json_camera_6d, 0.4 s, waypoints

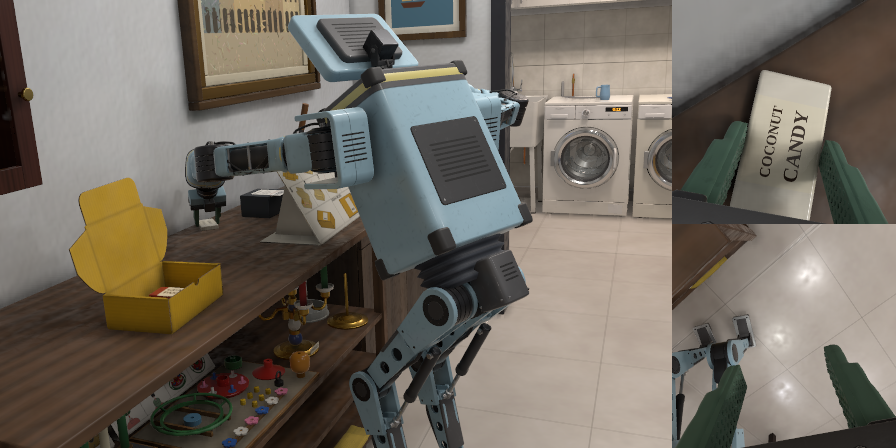R 275 -226 2259, 12 97 21, 75 -23 62, 59. L -414 -10 2248, -12 73 67, 94 -14 33, 55. Base. Camera 1344, -5 -97 -25
{"right": {"position": [0.275, -0.226, 2.259], "rotation": [-0.652, -0.086, 0.753, 0.748, -0.228, 0.623], "gripper": 0.059}, "left": {"position": [-0.414, -0.010, 2.248], "rotation": [-0.332, -0.668, 0.666, 0.935, -0.140, 0.325], "gripper": 0.055}, "base": [0.000, 0.000, 0.000]}

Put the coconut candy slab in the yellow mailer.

{"right": {"position": [0.274, -0.226, 2.260], "rotation": [-0.652, -0.085, 0.753, 0.749, -0.228, 0.623], "gripper": 0.059}, "left": {"position": [-0.408, -0.027, 2.216], "rotation": [-0.339, -0.657, 0.673, 0.932, -0.137, 0.335], "gripper": 0.049}, "base": [0.000, 0.000, 0.000]}
